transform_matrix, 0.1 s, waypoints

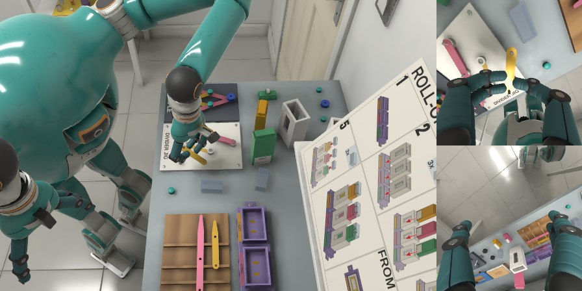R 340 -278 210, 0 0 -100, 0 100 0, 126, tips 0 -75 146, 12 74 147, -12 74 147. L 388 66 62, -1 -1 -100, -15 -99 1, 8, tips 0 14 130, 12 -11 131, -12 -11 131. Base. Camera 707 -352 823, -29 50 -81, 87 49 -1
right matrix: -1.000 0.000 0.001 0.340 0.000 1.000 0.002 -0.278 -0.001 0.002 -1.000 0.210; gripper: 0.126; thumb: 0.000 -0.075 0.146; index: 0.012 0.074 0.147; middle: -0.012 0.074 0.147
left matrix: 0.989 -0.146 -0.007 0.388 -0.146 -0.989 -0.010 0.066 -0.006 0.011 -1.000 0.062; gripper: 0.008; thumb: 0.000 0.014 0.130; index: 0.012 -0.011 0.131; middle: -0.012 -0.011 0.131
base: 0.000 0.000 0.000

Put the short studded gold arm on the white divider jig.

right matrix: -1.000 0.000 0.000 0.340 0.000 1.000 0.000 -0.278 0.000 0.000 -1.000 0.210
left matrix: 0.999 0.045 -0.010 0.373 0.045 -0.999 -0.004 0.104 -0.010 0.004 -1.000 0.054; gripper: 0.000; thumb: 0.000 0.007 0.126; index: 0.012 -0.006 0.128; middle: -0.012 -0.008 0.129
